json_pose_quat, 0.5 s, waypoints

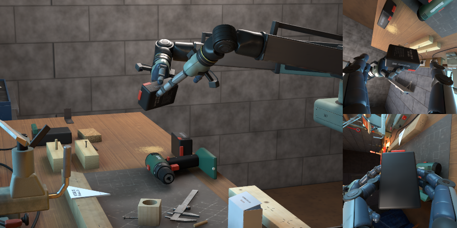R 782 -160 236, 34 83 -44, 7 -49 -87, 68, tips 0 -44 145, 12 41 147, -12 40 146. L 743 -76 273, 26 -76 -60, 86 46 -21, 126, tips 0 76 146, 12 -74 147, -12 -74 147. Camera 1273 1494 542, -30 -93 -21, -95 31 0
{"right": {"position": [0.782, -0.160, 0.236], "rotation": [0.504, -0.845, 0.059, -0.168], "gripper": 0.068, "thumb": [0.000, -0.044, 0.145], "index": [0.012, 0.041, 0.147], "middle": [-0.012, 0.040, 0.146]}, "left": {"position": [0.743, -0.076, 0.273], "rotation": [0.328, 0.419, 0.789, -0.308], "gripper": 0.126, "thumb": [0.000, 0.076, 0.146], "index": [0.012, -0.074, 0.147], "middle": [-0.012, -0.074, 0.147]}}

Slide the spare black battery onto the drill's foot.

{"right": {"position": [0.781, -0.161, 0.236], "gripper": 0.053, "thumb": [0.000, -0.014, 0.139], "index": [0.012, 0.015, 0.142], "middle": [-0.012, 0.015, 0.142]}, "left": {"position": [0.762, -0.082, 0.278], "rotation": [0.398, 0.463, 0.717, -0.338]}}
